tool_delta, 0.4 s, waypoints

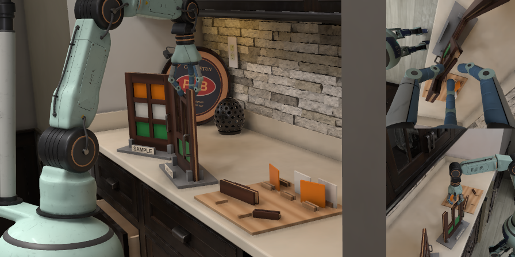R -33 328 2014, 1 100 -1, 96 -1 26, 32, tips 0 -23 147, 21 12 147, -21 12 147. Base. Camera 615, -1 22 98, 100 5 0

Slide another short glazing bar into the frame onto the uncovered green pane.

R498499495488493474490t500505500i496497500m505497500 B500500500
